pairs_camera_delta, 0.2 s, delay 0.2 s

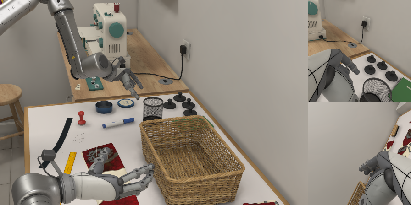R -65 138 964, 47 -42 77, 87 37 -33, 104, tips 9 -10 133, 25 112 135, 7 113 135, -11 113 131. L -60 -46 1604, 63 72 30, -8 44 -89, 50, tips 11 -6 134, 16 -98 136, 7 -47 80, -10 -43 71. Camera 820, 4 -89 -45

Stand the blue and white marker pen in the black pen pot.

R: position x=+0 y=+0 z=+0 rotation rx=+0.0 ry=+0.0 rz=-0.1 | L: position x=-68 y=+61 z=+3 rotation rx=+0.5 ry=-16.5 rz=-7.1 grip=-23 thumb thumb_x=+4 thumb_y=-16 thumb_z=-12 index index_x=+0 index_y=+17 index_z=-12 middle middle_x=+1 middle_y=-1 middle_z=+0 ring ring_x=-1 ring_y=+0 ring_z=+1
